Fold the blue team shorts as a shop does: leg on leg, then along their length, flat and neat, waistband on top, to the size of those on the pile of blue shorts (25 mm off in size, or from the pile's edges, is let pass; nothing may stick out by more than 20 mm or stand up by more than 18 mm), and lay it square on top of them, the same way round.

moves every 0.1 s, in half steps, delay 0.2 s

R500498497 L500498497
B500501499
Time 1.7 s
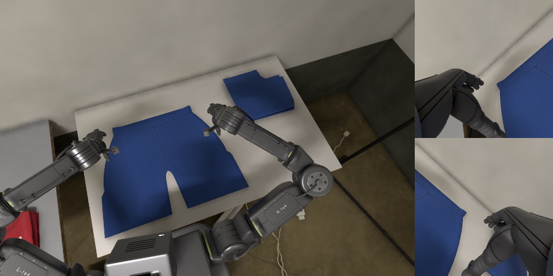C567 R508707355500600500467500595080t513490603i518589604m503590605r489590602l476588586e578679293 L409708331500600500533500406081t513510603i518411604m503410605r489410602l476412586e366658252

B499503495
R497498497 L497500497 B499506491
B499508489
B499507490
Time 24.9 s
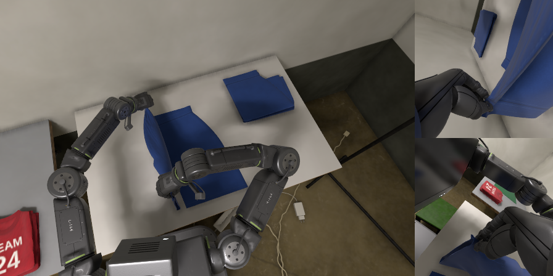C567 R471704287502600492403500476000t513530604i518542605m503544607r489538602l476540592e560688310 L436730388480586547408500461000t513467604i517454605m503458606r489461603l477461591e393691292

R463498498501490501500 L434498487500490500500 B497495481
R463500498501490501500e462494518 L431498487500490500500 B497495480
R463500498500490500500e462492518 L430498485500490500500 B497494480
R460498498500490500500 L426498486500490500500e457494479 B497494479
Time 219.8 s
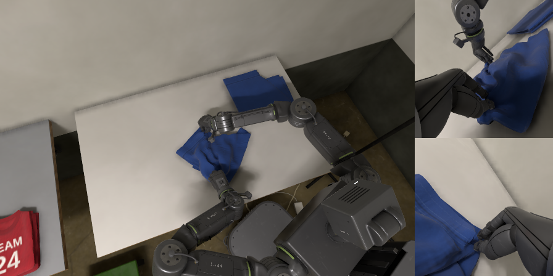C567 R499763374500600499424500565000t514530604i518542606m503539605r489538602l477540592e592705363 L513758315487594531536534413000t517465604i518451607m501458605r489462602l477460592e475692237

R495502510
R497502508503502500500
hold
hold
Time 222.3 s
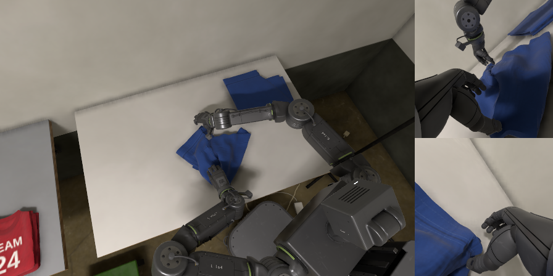C567 R497762377500600500424500565057t513504604i517574605m503574605r489575602l477575592e590705362 L513755315487594531536534413058t513496605i517426605m503426605r489425602l477427592e475690236

R503498500 L503498500
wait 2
R501496499500498500500 L501494499
L500486500499500499500
R501494499499494501500 L497474503496500498500e503472494
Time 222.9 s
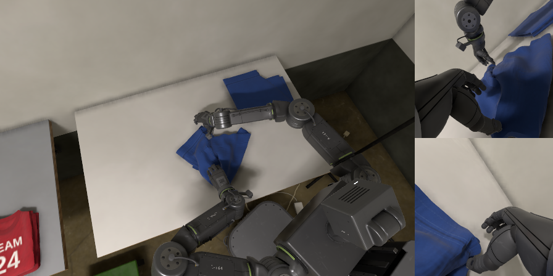C567 R497761377500600500424500565057t513504604i517574605m503574605r489575602l477575592e590705362 L513754315487594531536534413058t513496605i517426605m503426605r489425602l477427592e475689236

R503492497499492501500 L494464505494498497500e506462492
R504488499499490501500 L489454512492498497500e509452492
R504486499500488500500 L484450518490496495500e512454492
R503486497500486500500 L476456524488496495500e513454496
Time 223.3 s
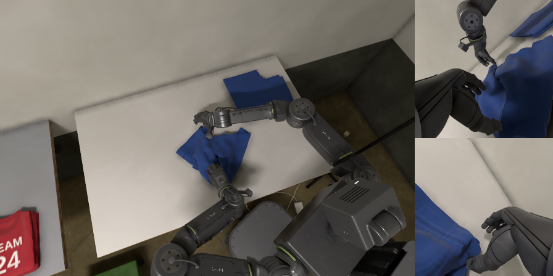C567 R497760377500600500422500563057t513504604i517574605m503574605r489575602l477575592e590704362 L512750316488595530537532413058t513496605i517426605m503426605r489425602l477427592e476685235

R503488497500484500500 L466468531486494494500e512464505
R503490497500486500500 L453482543486492494500e511472515
R502490496499488501500 L442490552486490494500e510478523
R502492496499488501500 L433496560486490494500e511488536
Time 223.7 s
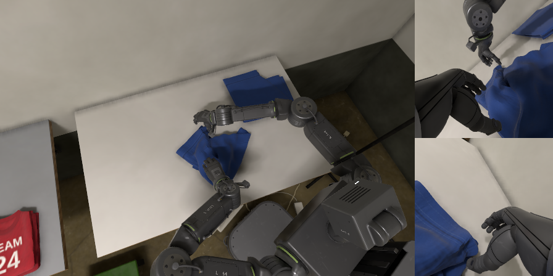C567 R497758376500600500417500556057t513504604i517574605m503574605r489575602l477575592e592704363 L508743320490597522540524412058t513496605i517426605m503426605r489425602l477427592e478677234

R502494496500488500500 L429496564488490495500e512488540
R503494497500490500500 L429500564489490494500e512494546
R504496496500490500500 L433504560490492495500
R504496496500492500500 L436518555490492495500
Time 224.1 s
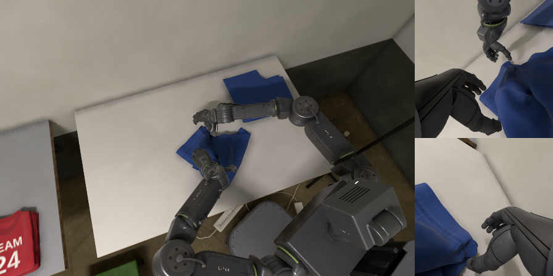C567 R497757376500600499413500550057t513504604i517574605m503574605r489575602l477575592e593703364 L496742330494599513546514412058t513496605i517426605m503426605r489425602l477427592e480674239

R502496496500492500500 L441532554490494495500
R502496496500492500500 L447546548492494497500e500546551
R502498496500492500500 L454550542493496498500e499554547
R503498497500492500500 L462548532494496497500
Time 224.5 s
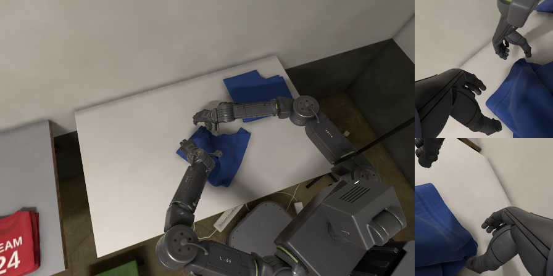C567 R497756375500600499410500544057t513504604i517574605m503574605r489575602l477575592e593703364 L483746341498600505551505414058t513496605i517426605m503426605r489425602l477427592e482677250

L472542525
R503496497500496500500 L481530517497498500500
L490520509
L496510504
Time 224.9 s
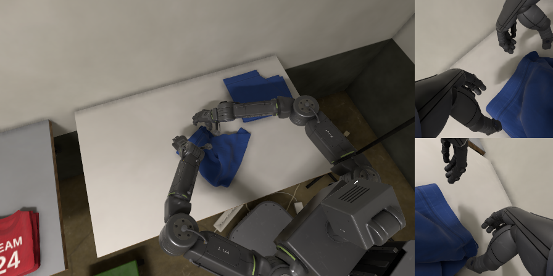C567 R497756375500600499409500541057t513504604i517574605m503574605r489575602l477575592e594704364 L477753347500600501553501415058t513496605i517426605m503426605r489425602l477427592e482683255

hold
hold
hold
hold
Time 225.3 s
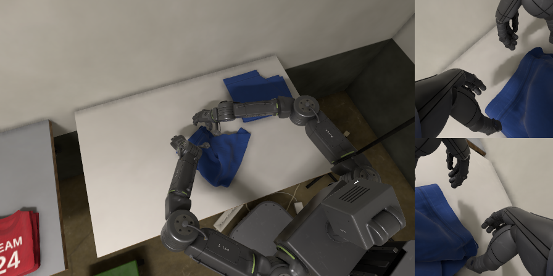C567 R497756375500600499408500540057t513504604i517574605m503574605r489575602l477575592e594704364 L475756349500600500553501415058t513496605i517426605m503426605r489425602l477427592e482686257

hold
R500500497 L503498497
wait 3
R501500499t500504500i500496500m500497500r500497500l500498500 L503502500t500498500i500503500m500503500r500503500l500500499
R500504497t500507500m500499499r500496500l500497500 L503504500t500496500i500504500m500501500
R500510497501498501500t501520498i500489500m500495499l500498500 L500510500t501480498i500511500m500505499
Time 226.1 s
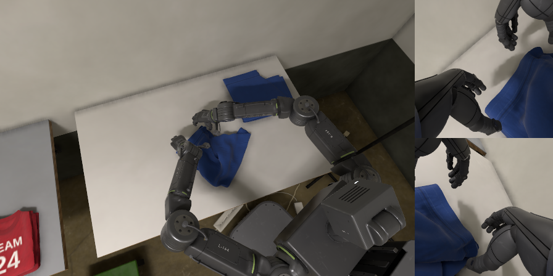C567 R497756375500600499408500540057t513504604i517574605m503574605r489575602l477575592e594704364 L475756348499600500553501415058t513496605i517426605m503426605r489425602l477427592e482685257

R497514497t500503500i500498500m500499500 L500516500499502499500t500499500i500501500m500501500l499498499
R497520497501496501500t500497500i500501500m500498500 L499522501499504499500t500502500m500501500
R494524497500496500500 L499524501l500501500
R494526497500496500500m500499500 L499526501500504500500l499497499
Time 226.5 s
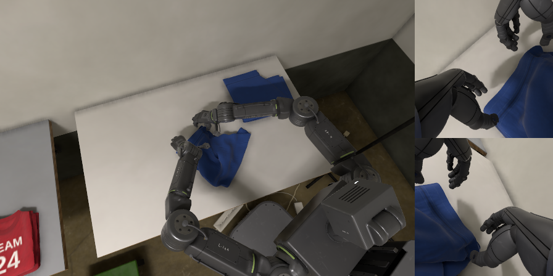C567 R496758375500600500408500539040t513516604i517567605m503571605r489571602l478570593e593705364 L475758349500600500553500415043t513486604i517432605m503429605r489428602l478430593e482687258

R494526497500496500500 L499528501
R494524497501496501500 L499526501500504500500
R497520497 L499522501
R499514499501498501500 L500514500l500501500
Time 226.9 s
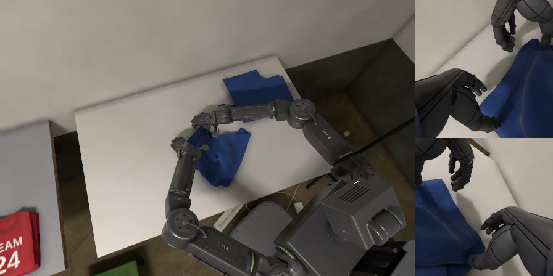C567 R495763374500600500407500537048t513509604i517570605m503570605r489571602l478570593e592708363 L475763349500600500551500414051t513492605i517429605m503429605r489428602l478431593e482690259

R499508499500498500500 L500508500l499497499
R500504497
L501502499500502500500
hold
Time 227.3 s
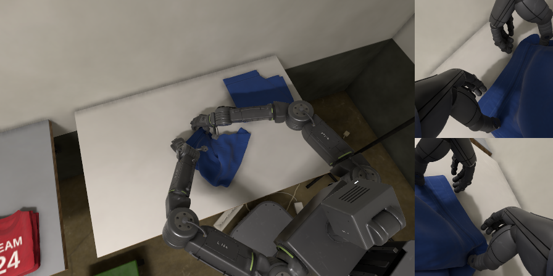C567 R494766374500600500406500535049t513509604i517570605m503570605r489571602l478570593e591710362 L474766350500600500550499413051t513492605i517429605m503429605r489428602l478432593e482692260

Rt499499500
hold
Rt499499501 Lt499500500
R503502500 L501502499
R501504499 L501504499
R501504499 L501506499
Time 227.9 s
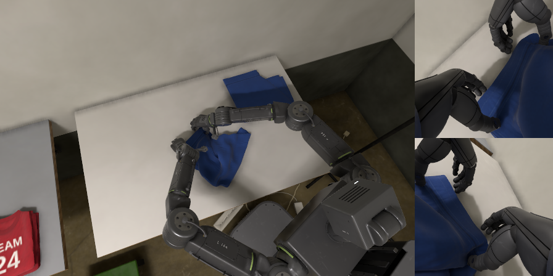C567 R494766374500600500406500535049t513508604i517570605m503570605r489571602l478570593e591710362 L474766350500600500549499413051t513492605i517429605m503429605r489428602l477430593e482692259

Rl499503499 L501506499
R501502499 L501508499
R501504499 L501508499t500500499
Rt500501499
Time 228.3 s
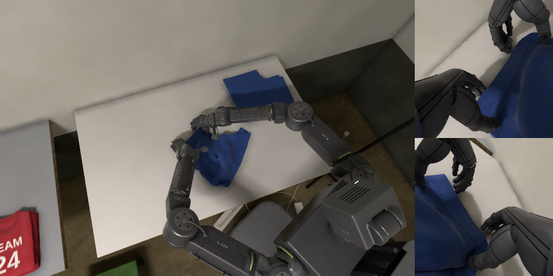C567 R494767374500600500406500535050t512508605i517570605m503570605r489571602l478570593e591710362 L474767350501600500549499413051t513493605i517429605m503429605r489428602l477430593e482693260

R501504499
R501504499
R501504499
R500504500 Lt500500501
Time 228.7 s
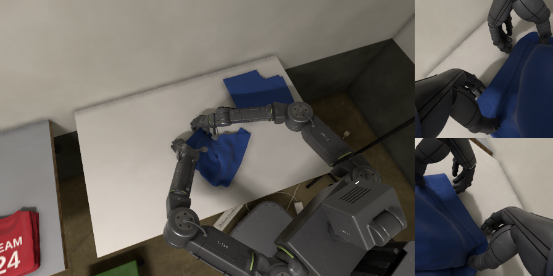C567 R494767374500600500406500535049t512508604i517570605m503570605r489571602l477570593e590710362 L474768350501600499549499413051t513493604i517429605m503429605r489428602l477430593e482693260

R500504500
hold
R501504499 Lt500500501l501500500
Rt501502501 L501506499l500497499
hold
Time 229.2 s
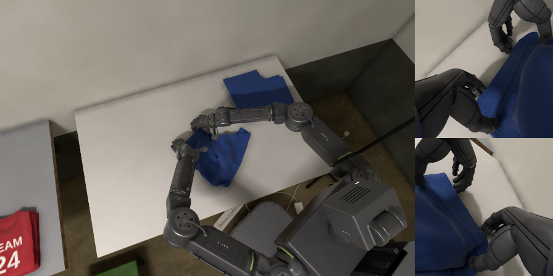C567 R494767374500600500406500535050t512508604i517570605m503570605r489571602l477570593e590711362 L474768350501600499549499413051t512492604i517429605m503429605r489428602l478430593e482693260

hold
Ll500501500
R500504500500500497500 Ll499497499
R500506500499500496500
R499506499497500494500 L499506499500500500500
R500504500497500494500 L499506499499500499500
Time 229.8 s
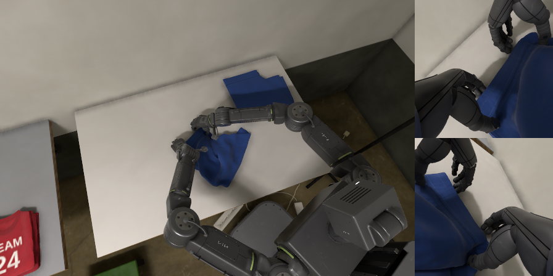C567 R494767374501600500406501535049t513508605i517570605m503570605r489571602l477570593e590711362 L474768350501600499549499413051t512492605i517429605m503429605r489428602l478432593e482693260

R500504500
Lt501501500
L501504499
R501504499500500500500
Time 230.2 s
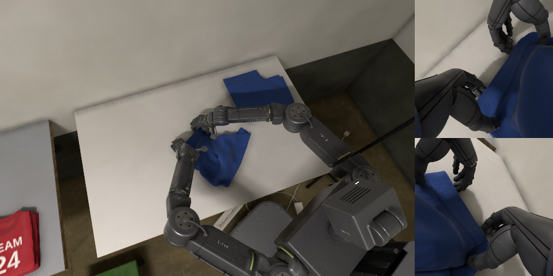C567 R494767374505600498406505535049t513508605i517570605m503570605r489571602l477570593e588710361 L474768350502600498549497413051t512492605i517429605m503429605r489428602l478430593e482693260

Rt500502500
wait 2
Rt500505500i500495500m500495500r500495500l499501499 Lt500496500i500506500m500505500r500505500l499499499
Rl499501499 Ll499499499
Ri500495500m500495500r500495500l499501499 Lt500495500m500505500r500505500l499499499
Ri500495500m500495500r500495500l500502498 Li500505500m500505500r500505500l499498498
Rt500505500i500495500m500495500r500495500 Li500505500m500505500r500505500
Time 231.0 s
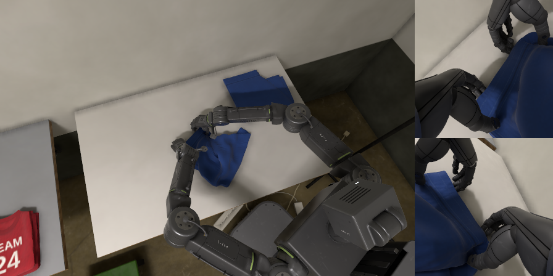C567 R494767374505600498407505535044t513509605i517566605m503566605r489567602l477568593e588711360 L474768350502600498549498413046t512492605i517434605m503433605r489432602l477432593e482693260

R501506499i500495500r500495500l500503498 L500506500t501495500m500505500r500505500l500497498
Ri500495500m500496500r500495500l499506499 Li500504500m500505500r500505500l500493499
Rt500505500i500495500m500496500r500495500 Li500504500m500505500r500505500
R500506500t500505500i500495500m500496500r500495500 Lt501494500i500504500m500505500r500505500
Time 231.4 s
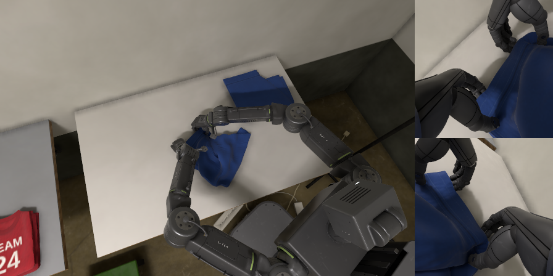C567 R494767374505600498407505535039t513510605i517562605m503561605r489562602l477570592e588711360 L474768349502600498549498413041t512491605i517438605m503438605r489437602l477430592e482693260

Rt500506500i500495500m500496500r500495500 Li500504500m500505500r500505500
Ri500495500m500496500r500495500 Li500504500m500505500r500505500
Rt500501500i500495500m500496500r500495500 Lt501494500i500504500m500505500r500505500
R500508500i500494500m500495500r500495500 Li500505500m500506500r500505500
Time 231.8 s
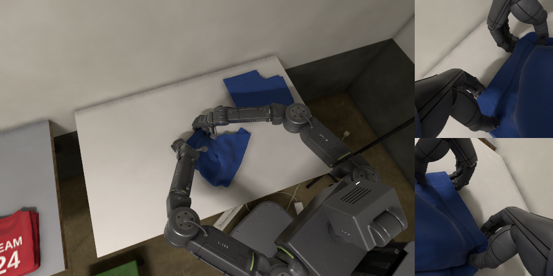C567 R494767374505600498407505535033t512511605i517557605m503557605r489556602l476575591e588711360 L474768349502600498549497413035t512490605i517442605m503443605r489443602l477424591e482694260

Ri500494500m500495500r500495500 Lt501494500i500505500m500506500r500505500
R500506500i500494500m500495500r500495500 Lt501493500i500505500m500506500r500505500
Ri500493499m500495500r500494500 Li500505500m500506500r500505500
Ri500492499m500495500r500494500 Lt500497500i500506500m500506500r500505500
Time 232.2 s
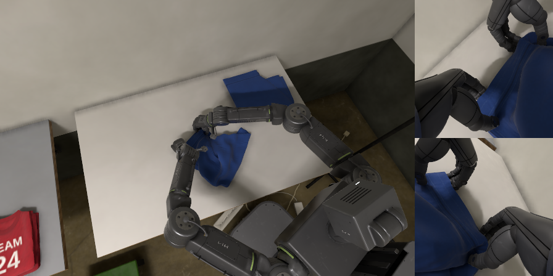C567 R494768374505600498407505535028t512510605i517551606m503551605r489550602l476575592e588711360 L474768349502600498549497413028t512490605i517448605m503451606r489449602l477424591e482694261

Ri500493499m500495500r500494500 Lt500498500i500506500m500506500r500505500
Ri500494499m500495500r500494500 Li500506500m500507499r500505500
Ri500494499m500495500r500494499 Li500507499m500506499r500505500
Rm500495500 Li500507498r500505500
